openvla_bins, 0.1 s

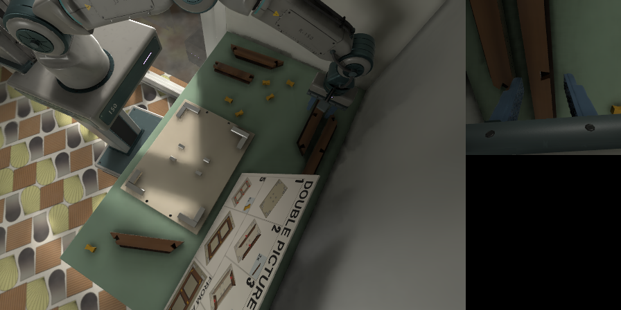R 260 -136 714, 0 32 95, -88 -46 16, 48. Base. Camera 1522, -1 -33 -94

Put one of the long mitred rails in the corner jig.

128 129 131 128 128 128 111 128 128 128
